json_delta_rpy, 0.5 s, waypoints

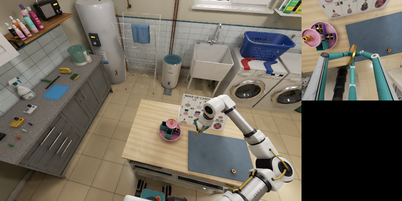R 499 -250 281, 0 -3 -100, -67 -74 2, 1, tips 0 -10 197, 5 4 198, -2 5 198. Base. Camera 55 4 1110, 61 12 -78, 19 -98 -1

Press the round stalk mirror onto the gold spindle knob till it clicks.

{"arm": {"position": {"x": 56.2, "y": 124.8, "z": 37.1}, "rotation": {"roll": -0.6, "pitch": 0.8, "yaw": 18.4}, "grip": 0.41, "thumb": {"thumb_x": 0.0, "thumb_y": 38.5, "thumb_z": -20.0}, "index": {"index_x": -45.3, "index_y": -27.1, "index_z": -32.4}, "middle": {"middle_x": 44.8, "middle_y": -30.4, "middle_z": -34.8}}, "base": {"forward": 0.0, "left": -0.1, "turn_left": 0.0}}
